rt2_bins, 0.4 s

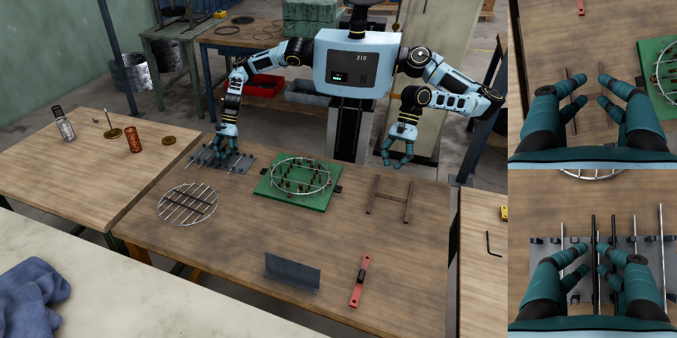R 461 -427 40, 53 -3 -85, -6 -100 0, 10, tips 19 -14 131, 19 13 131, -19 14 131, -19 -13 131. L 491 213 165, 51 -12 -85, -22 -98 0, 14, tips 19 15 131, 19 -15 131, -19 -15 131, -19 15 131. Base. Camera 1482 167 871, -72 -32 -61, -37 93 -6

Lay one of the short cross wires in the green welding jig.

0 128 128 133 128 128 128 223 128 128 128 128 128 128 128 128 128 128 128 128 128 128 128 128 128 128 223 128 128 128 128 128 128 128 128 128 128 128 128 128 128 128
